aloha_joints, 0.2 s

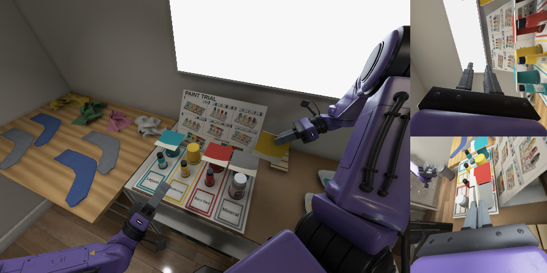R joints 156 27 -57 103 81 -100 84, 365 -483 243, 41 69 -60, 69 -66 -30, 6. L joints 86 37 49 123 -102 71 12, 402 -43 213, 45 -84 30, 51 -4 -86, 26. Torso joints 765. Base. Camera 122 -38 684, 63 -34 -70, -47 -88 0
[1.509, 0.652, 0.847, 2.151, -1.778, 1.241, 0.214, 0.28, 2.718, 0.479, -0.996, 1.804, 1.406, -1.749, 1.471, 0.07, 0.765, 0.000, 0.000, 0.000]

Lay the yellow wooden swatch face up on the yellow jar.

[1.478, 0.679, 0.834, 2.221, -1.865, 1.262, 0.109, 0.28, 2.755, 0.387, -0.975, 1.966, 1.476, -1.901, 1.610, 0.00, 0.765, 0.000, 0.000, 0.000]
